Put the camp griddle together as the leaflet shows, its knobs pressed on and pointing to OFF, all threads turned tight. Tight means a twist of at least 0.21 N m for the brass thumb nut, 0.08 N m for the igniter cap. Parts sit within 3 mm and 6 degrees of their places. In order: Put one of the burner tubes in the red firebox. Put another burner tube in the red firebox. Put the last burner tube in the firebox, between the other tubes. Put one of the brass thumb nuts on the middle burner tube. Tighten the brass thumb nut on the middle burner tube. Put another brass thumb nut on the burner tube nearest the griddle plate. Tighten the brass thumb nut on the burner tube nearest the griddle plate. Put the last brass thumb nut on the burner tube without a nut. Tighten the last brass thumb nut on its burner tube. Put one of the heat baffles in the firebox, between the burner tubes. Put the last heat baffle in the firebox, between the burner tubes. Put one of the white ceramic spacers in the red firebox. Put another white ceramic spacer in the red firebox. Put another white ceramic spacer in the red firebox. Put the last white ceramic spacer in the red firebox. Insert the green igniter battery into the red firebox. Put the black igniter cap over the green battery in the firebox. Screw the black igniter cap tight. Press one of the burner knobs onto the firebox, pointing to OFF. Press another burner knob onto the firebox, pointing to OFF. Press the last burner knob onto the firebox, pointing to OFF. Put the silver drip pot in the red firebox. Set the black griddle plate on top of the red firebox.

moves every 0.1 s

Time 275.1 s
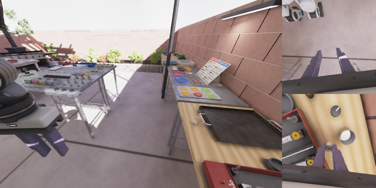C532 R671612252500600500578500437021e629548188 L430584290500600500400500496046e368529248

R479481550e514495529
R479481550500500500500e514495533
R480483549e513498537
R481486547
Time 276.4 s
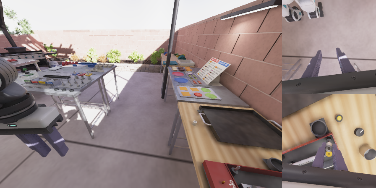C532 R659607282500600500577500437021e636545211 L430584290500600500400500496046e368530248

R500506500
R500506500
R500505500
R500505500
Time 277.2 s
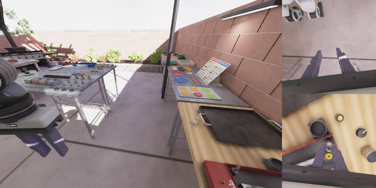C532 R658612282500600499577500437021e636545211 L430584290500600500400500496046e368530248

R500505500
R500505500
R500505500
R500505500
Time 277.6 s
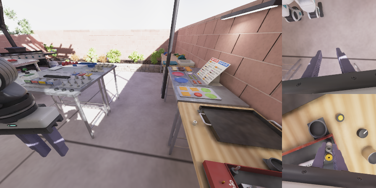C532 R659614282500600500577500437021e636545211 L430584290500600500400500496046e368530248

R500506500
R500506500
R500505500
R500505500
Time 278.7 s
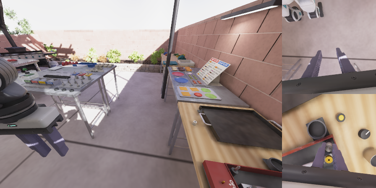C532 R659618282500600500577500437021e637545211 L430584290500600500400500496046e369530248

hold
hold
hold
R500492500
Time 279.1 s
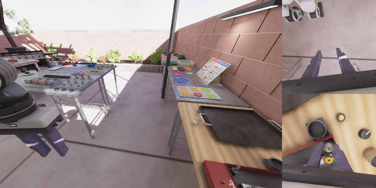C532 R659618282500600500577500437035e636544211 L430584290500600500400500496046e368530248

R500481500
R497477503500501500508e500502503
R492481510500502500500e501503507
R483489522500505500500
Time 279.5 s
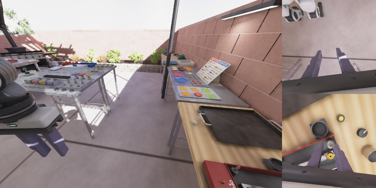C532 R657610284500600500576500436035e637545212 L430584290500600500400500496046e368530248

R472496535500510500500
R464501544500512500500
R461503547500513500500
R461504547500513500500
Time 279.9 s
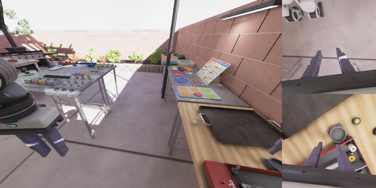C532 R642609302500600500565500424043e638544227 L430584290500600500400500496046e368530248

R461505547500513500500
R461506548500513500500
R461506548501513500500
R461505548501513500500e484497548 Le500500500
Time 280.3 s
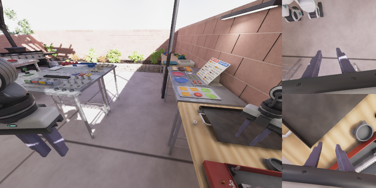C532 R625612323500600499548499412043e634544248 L430584290500600500400500496046e368530248

R461505547501513500500
R462505548501513500500
R462506547500513500500
R461504547501513500500
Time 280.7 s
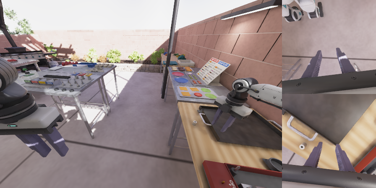C532 R608614344500600499530499404043e623543271 L430584290500600500400500496046e368530248

R461504547501513500500
R467506541501511500500
R475509531501508500500
R486508519501505499500
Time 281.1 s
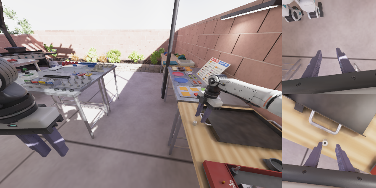C532 R593617361500600499513499401043e606545287 L430584290500600500400500496046e369530248

R495504507
R499501501501500500500
hold
hold
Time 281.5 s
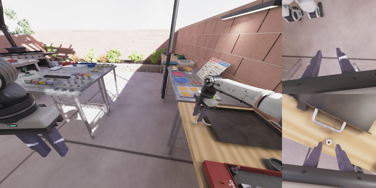C532 R592618363500600500512500401043e604546289 L430584290500600500400500496046e368530248

R501509500
R502518500
R501523501
R500523501
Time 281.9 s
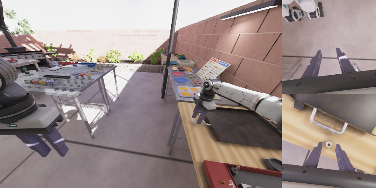C532 R592625363500600500512500401043e603549289 L430584290500600500400500496046e368530248

R500520500
R501515499
R501507500
R500502500
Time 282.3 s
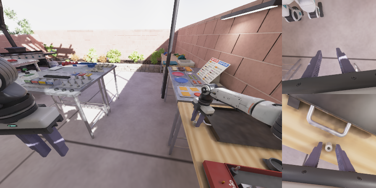C532 R592631363500600500512500401043e602552289 L430584290500600500400500496046e368530248

hold
R500500500500500500460
R500500500500500500460
R500500500500500500460
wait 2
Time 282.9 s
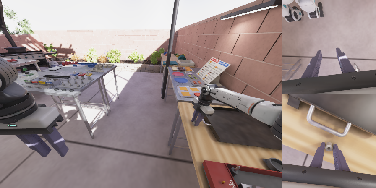C532 R592631363500600500512500401021e602552289 L430584290500600500400500496046e368530248

R500500500500500500474
hold
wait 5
R501492493
R501483484
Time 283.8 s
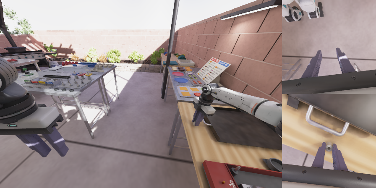C532 R592629361500600500512500401021e604551288 L430584290500600500400500496046e368530248

R502478469
R502478454e540485465
R503479445e540485459
R504479441499501501500
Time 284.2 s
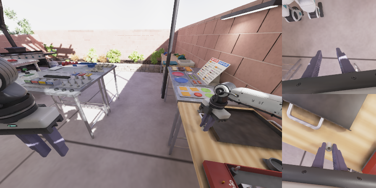C532 R594619341501600502512502401021e620545273 L430584290500600500400500496046e368530248

R503478440
R503478440
R503478441
R504477442
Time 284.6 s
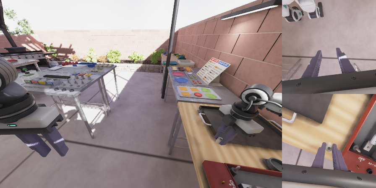C532 R595610315500600502511502401021e633543252 L430584290500600500400500496046e368530248

R504478442
R503482444498501500500
R502493458
R501505473
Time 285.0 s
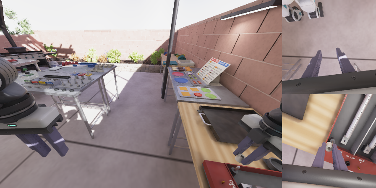C532 R596604294500600501510501401021e637543232 L430584290500600500400500496046e368530248

R501507487
hold
R500500500
hold
hold
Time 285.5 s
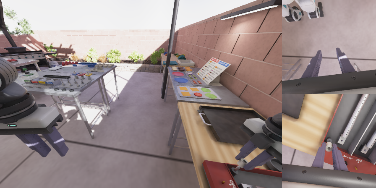C532 R597606292500600500510500400021e637543229 L430584290500600500400500496046e368530248

R500502500
R500504499
R500506499
R500506499
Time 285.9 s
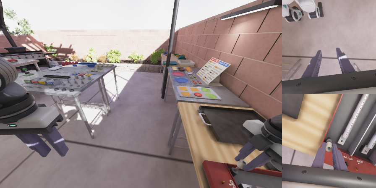C532 R597608292500600500510500401021e637544229 L430584290500600500400500496046e368530248

R500505500
R500505500
R500506500
R500506500
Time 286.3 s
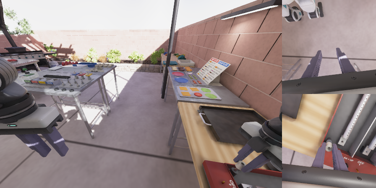C532 R597610292500600500510500401021e637544229 L430584290500600500400500496046e368530248

R500505500
R500505500
R500505500
R500505500
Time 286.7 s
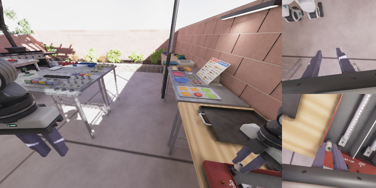C532 R597612292500600500510500401021e637544229 L430584290500600500400500496046e368530248

R500506500
R500506500
R500505500
R500505500
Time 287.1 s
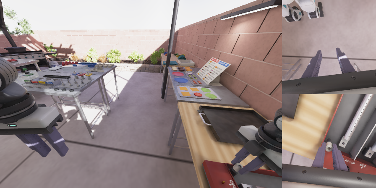C532 R597615292500600500510500401021e638544229 L430584290500600500400500496046e368530248

R500505500
R500505500
R500506501
R500506501
